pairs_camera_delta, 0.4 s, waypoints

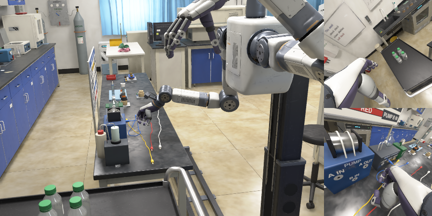R -106 93 1744, -23 97 9, -65 -22 73, 12, tips 17 28 107, 18 66 108, 6 43 74, -10 40 66, -21 39 59. L 76 -138 787, 4 95 32, 99 -7 11, 96, tips 15 12 123, 21 -106 124, 4 -106 125, -13 -107 122, -28 -104 102. Base. Camera 725, -3 -95 -32

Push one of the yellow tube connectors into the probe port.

R: position x=+28 y=+38 z=-121 rotation rx=-1.4 ry=-28.8 rz=-9.7 grip=-1 thumb thumb_x=+0 thumb_y=+0 thumb_z=+0 index index_x=+0 index_y=+1 index_z=+0 middle middle_x=+0 middle_y=+0 middle_z=-1 ring ring_x=+0 ring_y=+0 ring_z=-1 little little_x=-1 little_y=+0 little_z=+0 | L: position x=+0 y=+0 z=+0 | base forward=+0 left=+0 turn_left=+0.0
